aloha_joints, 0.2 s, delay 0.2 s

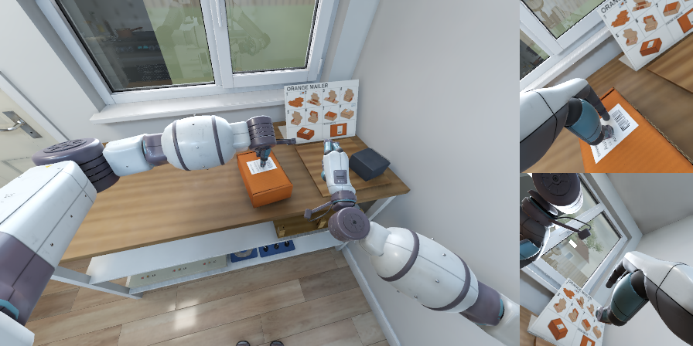R joints 25 53 -38 134 118 59 -95, 624 -229 221, 93 -13 -33, 34 9 94, 31, tips 21 23 153, 22 93 154, 9 54 93. L joints 90 30 -84 108 36 -87 85, 707 -9 104, 1 -1 -100, -99 -13 -1, 3, tips 21 -42 153, 24 -75 155, 9 -54 93. Torso joints 512. Base. Head 0 48. Camera 171 0 621, 67 0 -74, 0 -100 0
[1.567, 0.526, -1.475, 1.887, 0.632, -1.523, 1.487, 0.02, 0.021, -0.042, 0.153, 0.024, -0.075, 0.155, 0.009, -0.054, 0.093, 0.435, 0.933, -0.671, 2.334, 2.061, 1.023, -1.653, 0.26, 0.021, 0.023, 0.153, 0.022, 0.093, 0.154, 0.009, 0.054, 0.093, 0.512, 0.000, 0.000, 0.000, 0.000, 0.839]

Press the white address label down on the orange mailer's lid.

[1.585, 0.490, -1.456, 1.868, 0.654, -1.554, 1.475, 0.02, 0.021, -0.042, 0.153, 0.023, -0.075, 0.155, 0.009, -0.055, 0.093, 0.434, 0.935, -0.669, 2.335, 2.060, 1.023, -1.650, 0.26, 0.021, 0.022, 0.153, 0.022, 0.092, 0.155, 0.009, 0.054, 0.092, 0.511, 0.000, 0.000, 0.000, 0.001, 0.839]
